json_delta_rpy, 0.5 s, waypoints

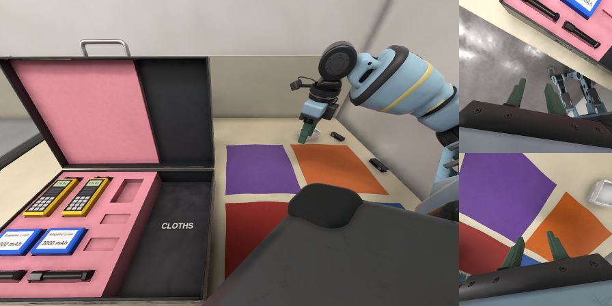R 349 -497 143, 0 -1 -100, 14 -99 1, 46. L 379 288 164, 1 0 -100, -42 -91 0, 40. Base. Head -40 42. Camera 200 -54 428, 57 -48 -67, -64 -77 0

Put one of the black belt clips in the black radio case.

{"right": {"position": {"x": -13.9, "y": -101.9, "z": -13.9}, "rotation": {"roll": -0.3, "pitch": 0.1, "yaw": -8.1}, "grip": 0.40}, "left": {"position": {"x": 0.0, "y": -0.1, "z": 0.0}}, "base": {"forward": 0.0, "left": 0.1, "turn_left": 0.0}, "head": {"pan": 0.2, "tilt": 0.0}}
